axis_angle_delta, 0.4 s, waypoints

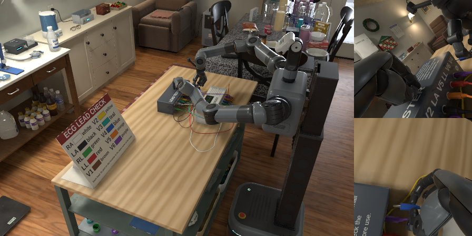R 634 -340 54, 26 44 -86, -35 -79 -51, 0, tips 17 33 107, 25 54 109, 6 45 63, -14 43 57. L 708 -212 99, 33 -41 -85, -53 66 -53, 0, tips 16 -46 122, 24 -55 125, 6 -53 125, -13 -52 121. Base. Camera 50 1495 1129, 30 -76 -57, -93 -36 0

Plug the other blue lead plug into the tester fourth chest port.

right position: 0.5 -0.1 -2.1; rotation: 0.21 0.83 -0.51 2.8; thumb: 0.2 0.7 -0.3; index: -0.1 -0.7 -0.4; middle: 0.0 0.0 0.0; ring: 0.0 0.0 0.0
left position: 0.1 0.0 -1.3; rotation: 0.47 0.66 0.59 1.3; thumb: 0.4 -2.2 -1.2; index: -0.1 1.7 -0.8; middle: 0.0 0.9 -0.5; ring: 0.0 0.2 0.0
base: 0.0 0.0 0.0
